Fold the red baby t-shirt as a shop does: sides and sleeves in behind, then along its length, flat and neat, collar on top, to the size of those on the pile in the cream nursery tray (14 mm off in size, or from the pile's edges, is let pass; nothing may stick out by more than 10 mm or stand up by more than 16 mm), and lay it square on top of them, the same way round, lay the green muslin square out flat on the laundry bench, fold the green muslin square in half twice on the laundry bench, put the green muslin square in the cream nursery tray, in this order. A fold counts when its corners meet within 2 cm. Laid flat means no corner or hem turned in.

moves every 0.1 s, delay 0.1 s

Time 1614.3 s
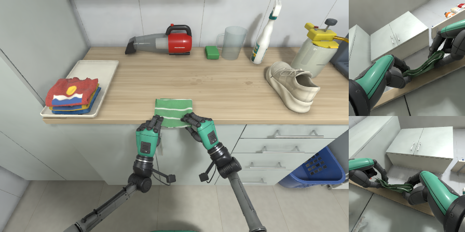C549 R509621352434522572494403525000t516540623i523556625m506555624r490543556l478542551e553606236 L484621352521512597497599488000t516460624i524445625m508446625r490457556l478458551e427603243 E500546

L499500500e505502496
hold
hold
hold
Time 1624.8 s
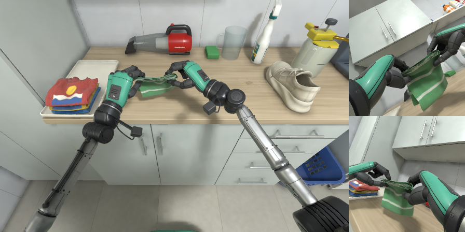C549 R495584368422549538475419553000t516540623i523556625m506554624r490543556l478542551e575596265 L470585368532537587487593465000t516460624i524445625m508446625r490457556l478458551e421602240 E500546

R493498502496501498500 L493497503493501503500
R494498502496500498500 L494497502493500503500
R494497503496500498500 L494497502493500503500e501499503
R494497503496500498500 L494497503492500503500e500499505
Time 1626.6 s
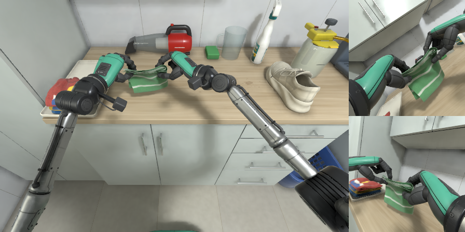C549 R487581373427562527470435570000t516540623i523556625m506554624r490543556l478542551e577588277 L462581373524568570478574436000t516460624i523445625m508446625r490457556l478458551e423601250 E500546

R496494509493501497500 L496493509491497504500
R496494509493501497500 L497494509491497504500
R496494510493502498500 L497493510491497503500
R496493511493502498500 L497493512490497503500
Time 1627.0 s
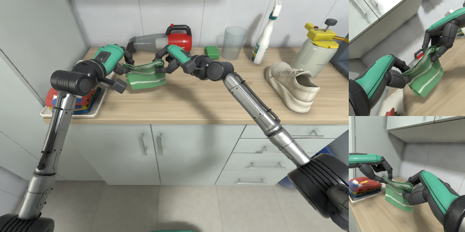C549 R485579377430568521469444576000t516540623i523556625m506554624r490543556l478542551e573584282 L460579376517578560477563426000t516460624i523445625m508446625r490457556l478458551e425599259 E500546

R497494512493502497500 L498493512490497503500
R497494513492502497500 L498494513491497504500
R497494513492502498500 L498494513491497504500
R497494512493503498500 L498493513491497503500
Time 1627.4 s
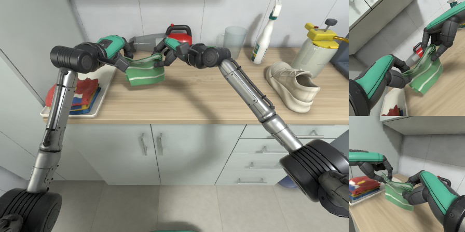C549 R483577382433572515469454583000t516540623i523556625m506554624r490543556l478542551e569579288 L459576381511587549478550416000t516460624i523445625m508446625r490457556l478458551e427593270 E500546

R497494512494503498500 L499494513492497502500
R498495511495502498500e495484512 L499495512493497502500
R498495510495502498500e498483512 L499495511494497502500
R499495510495502499500e498485510 L499495511495497502500
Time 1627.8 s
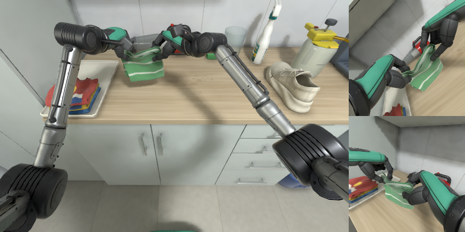C549 R482575387435575510471463588000t516540623i523556625m506554624r490543556l478542551e565573293 L458575387505592538480538410000t516460624i523445625m508446625r490457556l478458551e429587280 E500546

R498496509496502499500e495488509 L499496510496498502500
R499496509497502499500 L499495509496498502500e499487512
R499496509497502498500 L499496509496498502500e496485512
R498496508497502499500 L498496508497498501500e496486510
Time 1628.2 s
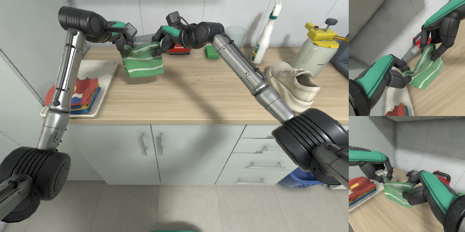C549 R481573391436577507473470591000t516540623i523556625m506554624r490543556l478542551e563568297 L457573391501595531482531406000t516460624i523445625m508446625r490457556l478458551e430581286 E500546

R498497508498502499500 L499497508497498501500
R499498507498502499500 L499497507
R500498504 L500498504
L501499501500500500500
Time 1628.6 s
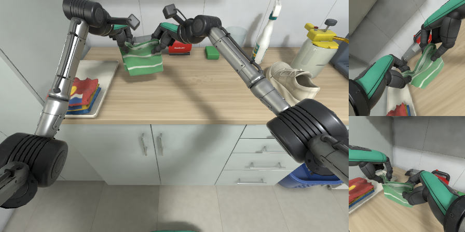C549 R481572395438578505475474593000t516540623i523556625m506554624r490543556l478542551e560564299 L456572394499596527485526405000t516460624i524445625m508446625r490457556l478458551e430576290 E500546

hold
L500499499
hold
hold
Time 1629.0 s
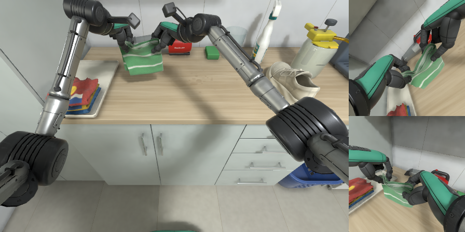C549 R481572395438578505475474593000t516540623i523556625m506554624r490543556l478542551e560563300 L456572395499596526485526405000t516460624i524445625m508446625r490457556l478458551e430576291 E500546

L500500500
hold
hold
hold
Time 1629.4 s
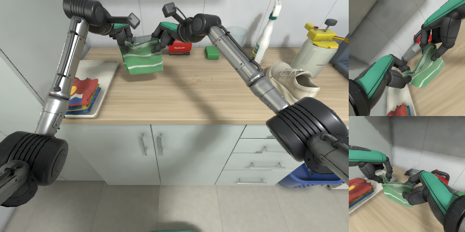C549 R481572395438578505475474593000t516540623i523556625m506554624r490543556l478542551e560563300 L456572395499596527485526405000t516460624i524445625m508446625r490457556l478458551e430576291 E500546

hold
E500509
E500533
E500562
E500581
E500578
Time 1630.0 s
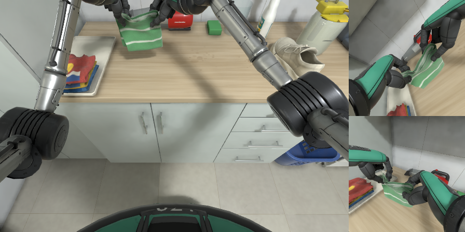C558 R481569397438578505475474593000t516540623i523556625m506554624r490543556l478542551e560561302 L456569397499596527484526405000t516460624i524445625m508446625r490457556l478458551e430573293 E500555

E500555
hold
hold
hold
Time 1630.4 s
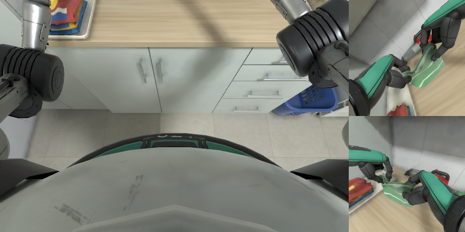C571 R481566401438578505475474593000t516540623i523556625m506554624r490543556l478542551e560558306 L457566401499596527484526405000t516460624i524445625m508446625r490457556l478458551e430570297 E500568

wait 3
E500498
E505483
E514455
E525424
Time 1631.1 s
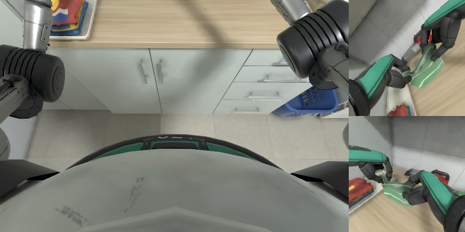C570 R483567401438578506476474594000t516540623i523556625m506554624r490543556l478542551e560558305 L458566401499596527483526405000t516460624i524445625m508446625r490457556l478458551e431571297 E501567

E532403
E532402
E525422
hold
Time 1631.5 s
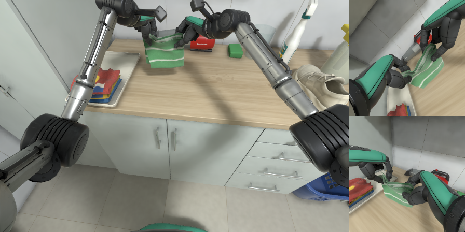C547 R503572396439578514488474596000t516540623i523556625m506554624r490543556l478542551e568564290 L479572399503596526472526408000t516460624i524445625m508446625r490457556l478458551e439576299 E508544

hold
hold
hold
hold
hold
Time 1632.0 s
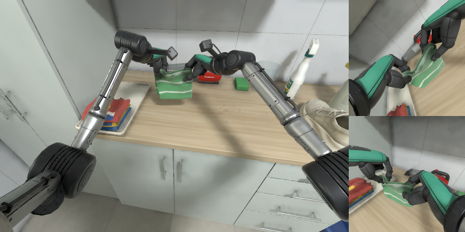C541 R509574394440578516492474596000t516540623i523556625m506554624r490543556l478542551e570566287 L485574398504596526468526409000t516460624i524445625m508446625r490457556l478458551e441578300 E510538

hold
B501501500
B504504503
B510508506
B516512509
B522517512
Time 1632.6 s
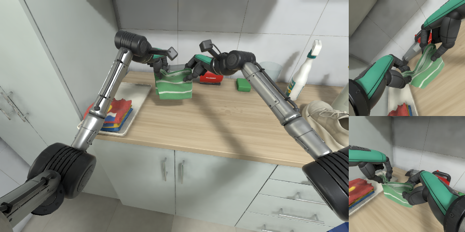C541 R509574394440578516492474596000t516540623i523556625m506554624r490543556l478542551e570566288 L485573398503596527468526409000t516460624i524445625m508446625r490457556l478458551e441578301 E510538

B526521514
B530524516
B533526519
B534527520
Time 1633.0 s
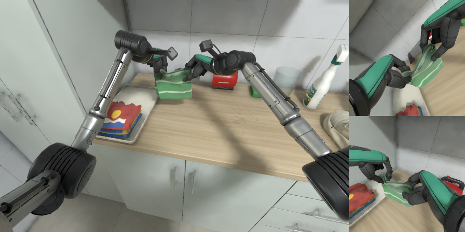C541 R509574394440578516492474596000t516540623i523556625m506554624r490543556l478542551e570566287 L485574398504596526468526409000t516460624i524445625m508446625r490457556l478458551e441578300 E510538

B535528520
B535528519
B533527518
B530524517
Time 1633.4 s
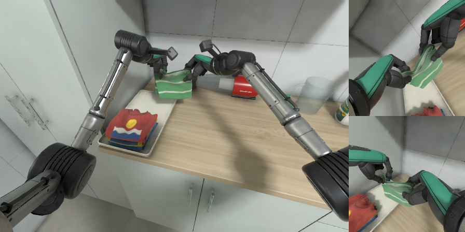C541 R509574394440578516492474596000t516540623i523556625m506554624r490543556l478542551e570566287 L485574398504596526468526409000t516460624i524445625m508446625r490457556l478458551e441578300 E510538

B527521515
B522518513
B517514510
B512509506
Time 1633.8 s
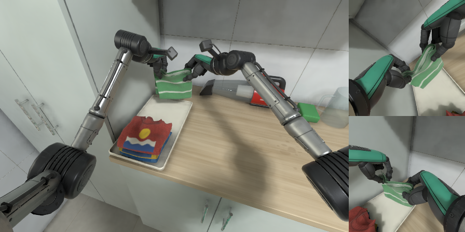C541 R509575394440578516492474596000t516540623i523556625m506554624r490543556l478542551e570566286 L485574398504596526468526409000t516460624i524445625m508446625r490457556l478458551e441578299 E510538

hold
hold
hold
hold
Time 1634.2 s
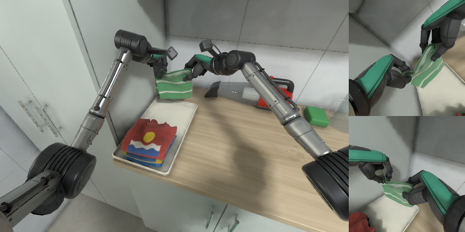C541 R509575394440578516492474596000t516540623i523556625m506554624r490543556l478542551e571566286 L485574398504596526468526409000t516460624i524445625m508446625r490457556l478458551e441578299 E510538

hold
hold
hold
hold
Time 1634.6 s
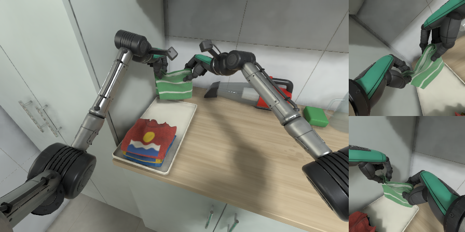C541 R509574394440578516492474596000t516540623i523556625m506554624r490543556l478542551e571566286 L485574398504596526468526409000t516460624i524445625m508446625r490457556l478458551e441578300 E510538

hold
hold
hold
hold
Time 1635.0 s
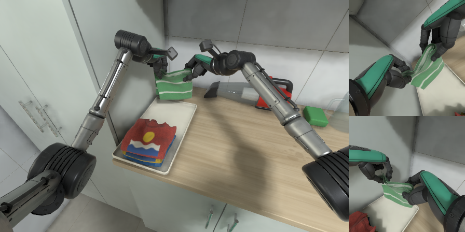C541 R509574394440578516492474596000t516540623i523556625m506554624r490543556l478542551e570566287 L485574398504596526468526409000t516460624i524445625m508446625r490457556l478458551e441578300 E510538

hold
hold
hold
hold
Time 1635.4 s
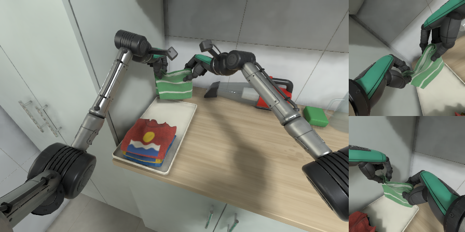C541 R509574394440578516492474596000t516540623i523556625m506554624r490543556l478542551e570566287 L485574398504596526468526409000t516460624i524445625m508446625r490457556l478458551e441578300 E510538

hold
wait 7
R500502502502501500500 L500502504502501499500
R499505505505503500500 L499505508504502499500
R499506506506503501500 L499506509505502499500
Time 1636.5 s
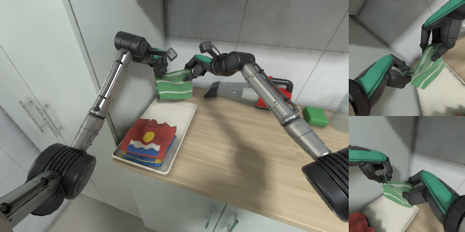C541 R509575395440578518493472596000t516540623i523556625m506554624r490543556l478542551e570566287 L485575399505596528468528410000t516460624i524445625m508446625r490457556l478458551e441579300 E510538

R499506505506503501500 L499506509505502498500
R499506505505503500500 L499506509505502498500
R499506504505503500500 L499506508505502498500
R499506504505503500500 L499506508505502498500
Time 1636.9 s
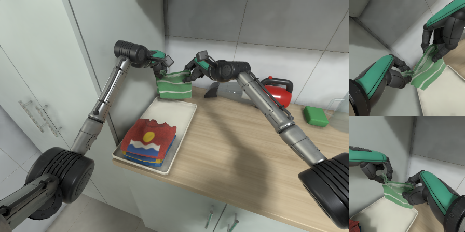C541 R508578398441576527497464593000t516540623i523556625m506554624r490543556l478542551e569569285 L485577404508593535466535413000t516460624i524445625m508446625r490457556l478458551e440580299 E510538

R499506504505502500500 L499507507505501498500
R499506504505502500500 L500506507505501498500
R500507504504502500500 L500507507504501498500
R501507504504502500500 L500507506504501498500
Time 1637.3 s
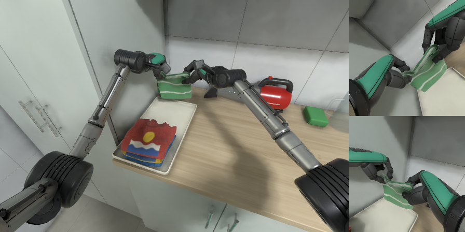C541 R508581400442573535501457591000t516540623i523556625m506554624r490543556l478542551e568572284 L485580407512590541465542417000t516460624i524445625m508446625r490457556l478458551e439582297 E510538

R501507504504502500500 L500507505504501499500
R500507503504501500500 L500506504503501499500
R501507502504500500500 L501507503503500498500
R501507502503500500500 L501507503503500498500
